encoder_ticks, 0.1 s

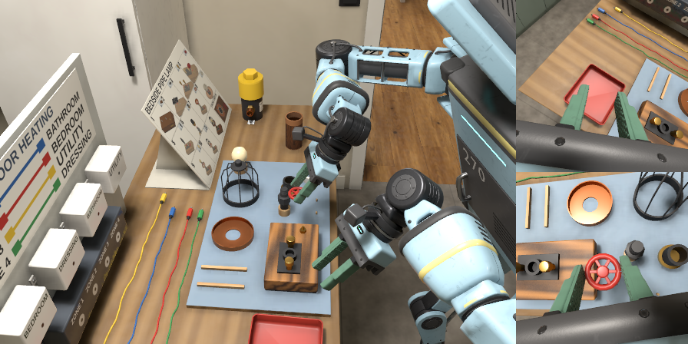R joints 103 41 -88 126 53 -92 -90, 478 -153 138, 53 -5 -85, -9 -100 0, 46. L joints 108 44 -79 129 -130 96 84, 507 177 239, 70 7 -71, 9 -100 -1, 35. Torso joints 461. Base. Camera 680 700 927, -10 -76 -64, -99 16 -4
3225,2510,1045,3487,2648,1007,1026,46,3282,2550,1145,3513,573,3142,3005,35,461,0,0,2048

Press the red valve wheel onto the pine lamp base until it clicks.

3209,2426,1028,3453,2618,992,1071,35,3283,2550,1146,3513,574,3143,3005,35,461,0,0,2048
